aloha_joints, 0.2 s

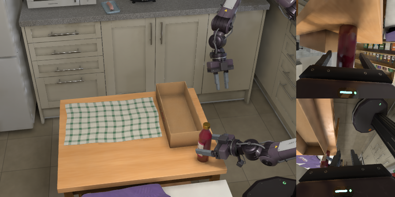R joints -48 118 16 119 -28 21 46, 387 -226 179, 0 49 -87, -100 -4 -2, 32. L joints 57 34 -117 81 33 -6 71, 562 13 83, 67 -67 -30, 71 71 0, 90. Torso joints 869. Base. Camera 1102 1142 1265, -20 -77 -61, -97 26 0
[0.993, 0.594, -2.048, 1.413, 0.583, -0.098, 1.233, 0.82, -0.836, 2.067, 0.272, 2.076, -0.492, 0.363, 0.811, 0.29, 0.869, 0.000, 0.000, 0.000]

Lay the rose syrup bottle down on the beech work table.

[0.995, 0.600, -2.049, 1.421, 0.583, -0.099, 1.231, 0.82, -0.836, 2.067, 0.272, 2.076, -0.492, 0.364, 0.811, 0.29, 0.869, 0.000, 0.000, 0.000]
